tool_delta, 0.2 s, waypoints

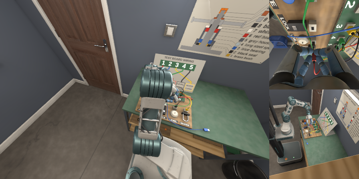R 289 576 355, 54 82 -20, 79 -40 47, 18, tips 0 -17 156, 12 0 154, 0 20 156, -21 0 156. Base. Head 20 52. Camera 706, 0 79 61, 100 0 0

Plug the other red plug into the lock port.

R510496510499498500485t500500499i500500500m500495498r504500498 B500500500
